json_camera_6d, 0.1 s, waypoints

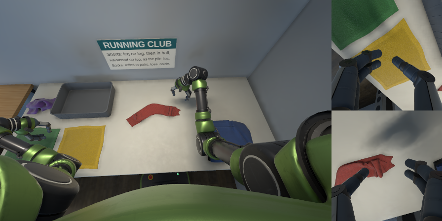R 98 -97 861, 0 48 88, 94 30 -16, 69, tips 0 -44 146, 12 43 147, -12 42 147. L -672 128 716, 0 48 88, 61 -69 38, 20, tips 0 19 145, 12 -18 147, -12 -18 147. Base. Camera 1656, 0 -48 -88
{"right": {"position": [0.098, -0.097, 0.861], "rotation": [0.338, -0.824, 0.454, 0.941, 0.296, -0.162], "gripper": 0.069, "thumb": [0.000, -0.044, 0.146], "index": [0.012, 0.043, 0.147], "middle": [-0.012, 0.042, 0.147]}, "left": {"position": [-0.672, 0.128, 0.716], "rotation": [-0.793, -0.536, 0.290, 0.610, -0.694, 0.383], "gripper": 0.020, "thumb": [0.000, 0.019, 0.145], "index": [0.012, -0.018, 0.147], "middle": [-0.012, -0.018, 0.147]}, "base": [0.000, 0.000, 0.000]}

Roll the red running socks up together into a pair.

{"right": {"position": [0.098, -0.097, 0.862], "rotation": [0.338, -0.824, 0.455, 0.941, 0.297, -0.160], "gripper": 0.070, "thumb": [0.000, -0.044, 0.146], "index": [0.012, 0.042, 0.147], "middle": [-0.012, 0.042, 0.147]}, "left": {"position": [-0.672, 0.127, 0.715], "rotation": [-0.788, -0.542, 0.291, 0.616, -0.694, 0.374], "gripper": 0.020, "thumb": [0.000, 0.019, 0.145], "index": [0.012, -0.017, 0.147], "middle": [-0.012, -0.018, 0.147]}, "base": [-0.001, 0.020, 0.009]}
